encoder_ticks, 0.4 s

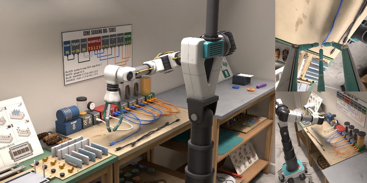R joints 69 7 -92 105 67 -87 -78, 432 171 930, 1 8 -100, -100 7 0, 19, tips 0 -16 199, 14 8 199, -14 8 199. Torso joints 476. Base. Camera -891 1451 1634, 64 -72 -26, -75 -66 0
2827,2126,1006,3239,2809,1057,1159,19,0,-16,199,14,8,199,-14,8,199,476,0,0,2048

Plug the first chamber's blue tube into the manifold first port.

2828,2096,998,3227,2812,1058,1134,19,0,-16,199,15,8,200,-14,8,199,476,0,0,2048
